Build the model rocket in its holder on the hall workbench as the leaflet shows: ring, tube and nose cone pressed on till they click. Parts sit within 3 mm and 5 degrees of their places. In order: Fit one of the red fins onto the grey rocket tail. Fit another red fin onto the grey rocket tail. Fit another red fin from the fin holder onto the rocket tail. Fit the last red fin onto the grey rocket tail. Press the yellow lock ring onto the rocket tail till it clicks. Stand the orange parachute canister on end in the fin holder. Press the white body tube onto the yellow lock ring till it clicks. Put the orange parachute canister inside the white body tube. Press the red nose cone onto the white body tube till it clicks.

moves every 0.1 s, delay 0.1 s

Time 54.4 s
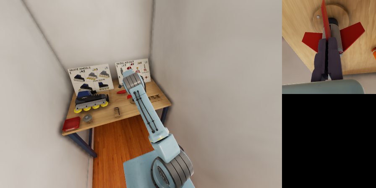C542 R474656425500600500466500594002e490573352

R500509499
hold
R500500500
hold
R500500500500500501514
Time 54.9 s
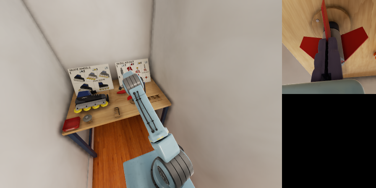C542 R474660425500600500466500594002e489575352

hold
R500499500500500500500
R500500500
hold
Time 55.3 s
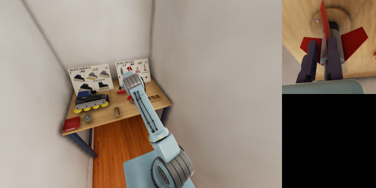C542 R474660425500600500466500594020e490575352

hold
hold
R500498501
R499495503500500500506
R499487503500502502500
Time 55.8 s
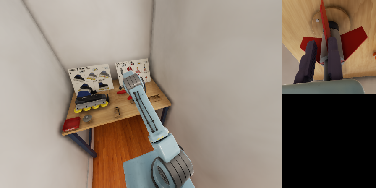C542 R474659425500600500466500594020e490575353

R498480505501506505511
R495478517504516513500
R493481531506527522514
R496484546507532527500
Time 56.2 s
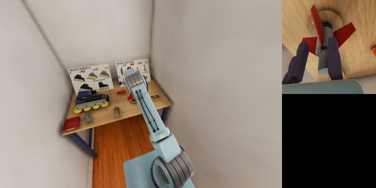C542 R472651431487599505483493598036e493572353

R499485556508533528514
R503488562508533527500
R506490563508532527500
R507493564509532527500
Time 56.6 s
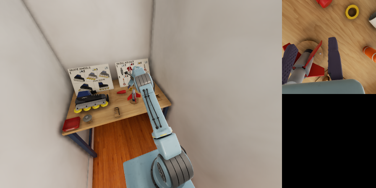C542 R472645454457585529536486592054e504578361

R507496561509532526500
R502502548507527522500
R498506532506519517500
R497505517504511510500
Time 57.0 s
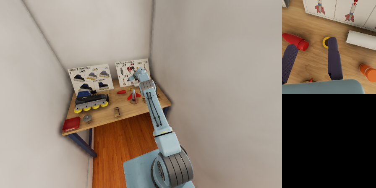C542 R474644477449564557573498568054e510594368

hold
hold
hold
hold
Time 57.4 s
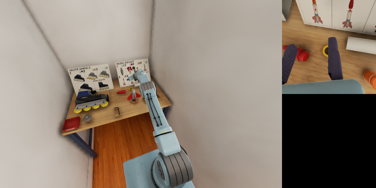C542 R473645480449560562577500563054e511597369

hold
R500502500
R500507500e500507500
R500514500e500515500
R500521500e500522500
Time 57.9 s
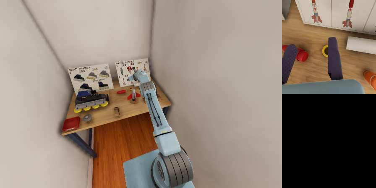C542 R473645480449560562577500563054e511596369

R500524500e500524501
R500529500e500526501
R500528500e501525501
R500523500e500523500
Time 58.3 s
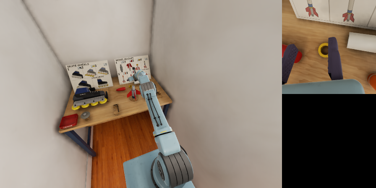C542 R473646480449560562577500563054e511597369

R500520500e500522500
R500522500e500523500
R500523500e500523500
R500523500e500523500
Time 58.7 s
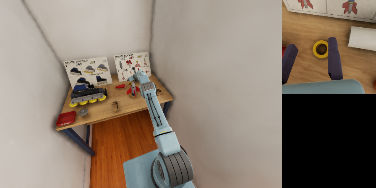C542 R473646480449560562577500563054e511597369

R500519500e500521500
R500514500e500518499
R500507500
R500502500
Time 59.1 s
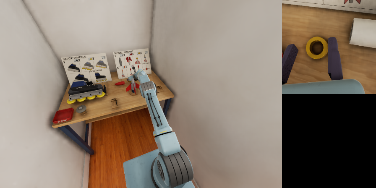C542 R473644480449560562577500563054e511597369

hold
hold
hold
R500502500
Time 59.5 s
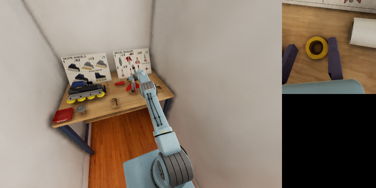C542 R473644480449560562577500563054e511597369

R497510498
R495518497
R496514497
R499505499
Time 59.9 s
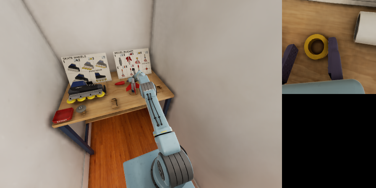C542 R472649479449560562577500563054e511598369

hold
R500501500500500500460
R500501500500500500460
R500500500500500500460
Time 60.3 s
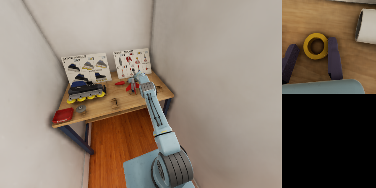C542 R472650479449560562577500563047e511599369

R500500500500500500460
hold
hold
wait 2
R500484500
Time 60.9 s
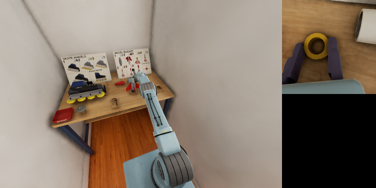C542 R472650479449560562577500563040e511599369

R500466498
R500449491
R500445482
R503446473
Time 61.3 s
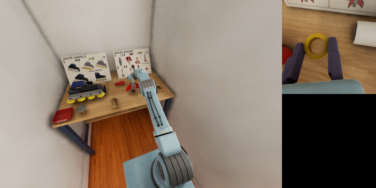C542 R472637477449560562577500563040e510589367

R507451465
R512458458499498500500
R517463452499497500500
R521473448499496500500
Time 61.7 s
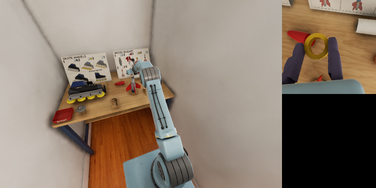C542 R475615462448560562577500564040e513562354

R521480443499494500500
R522489443499493500500
R520497448500492500500
R514504463500493500500
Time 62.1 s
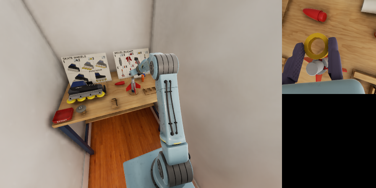C542 R483606439444560557572500570040e524541337

R507509480499495500500
R502509493499497500500
hold
R501501500
